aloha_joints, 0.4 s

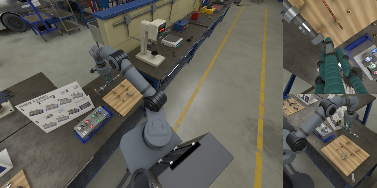R joints 29 -48 54 55 -25 84 59, 658 72 204, 0 -2 -100, -90 -43 1, 33. Torso joints 839. Base. Camera 3 131 853, 49 -30 -81, -52 -85 0
[0.512, -0.836, 0.949, 0.963, -0.444, 1.465, 1.035, 0.26, 0.839, 0.000, 0.000, 0.000]

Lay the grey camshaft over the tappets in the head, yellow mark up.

[0.548, -1.072, 0.854, 1.127, -0.389, 1.370, 1.264, 0.18, 0.839, 0.000, 0.000, 0.000]
